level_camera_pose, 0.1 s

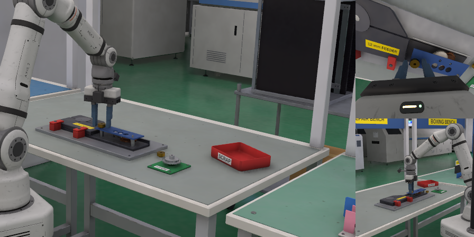R -227 525 1890, -1 100 -2, 96 0 -27, 37. Camera 592, 1 25 97, 100 -5 0
R443631723499600498596500473037

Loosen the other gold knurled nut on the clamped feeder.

R443631723499600498596500473000
